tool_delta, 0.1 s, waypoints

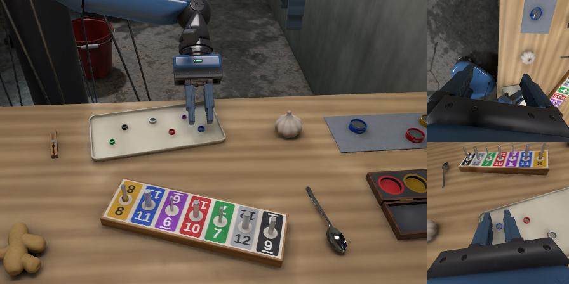R -3 507 604, 10 59 -80, -99 0 -13, 25. L 169 349 749, 6 100 -6, -5 -6 -100, 94. Camera 546, 3 69 72, 100 -4 0

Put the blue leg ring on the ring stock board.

R491498506500500500500 L500500500
